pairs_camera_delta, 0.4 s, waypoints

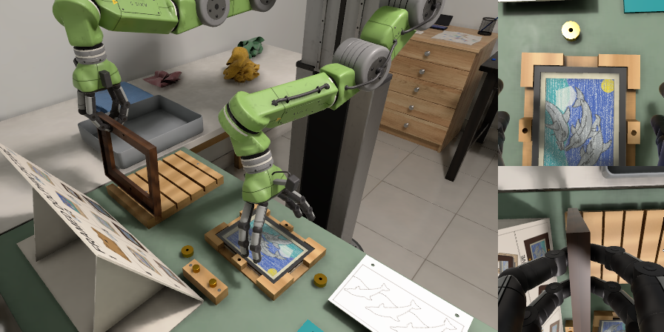R -328 -100 826, 0 82 58, 69 -42 59, 3, tips 18 -8 145, 18 11 146, -18 11 146, -18 -8 145. L 62 140 726, 28 92 29, -73 40 -56, 126, tips 19 81 143, 18 -80 143, -18 -81 143, -18 81 142. Base. Camera 610, 0 -82 -58

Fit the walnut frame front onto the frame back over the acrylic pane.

R: position x=+2 y=+0 z=-1 grip=-3 thumb thumb_x=+0 thumb_y=+27 thumb_z=-16 index index_x=+0 index_y=-40 index_z=-27 middle middle_x=+0 middle_y=-40 middle_z=-28 ring ring_x=+0 ring_y=+37 ring_z=-26 | L: position x=-17 y=-9 z=+13 rotation rx=+0.1 ry=-0.1 rz=+0.1 thumb thumb_x=+0 thumb_y=+0 thumb_z=+0 index index_x=+0 index_y=+0 index_z=+0 middle middle_x=+0 middle_y=+0 middle_z=+0 ring ring_x=+0 ring_y=+0 ring_z=+0 | base forward=+0 left=+24 turn_left=+0.0
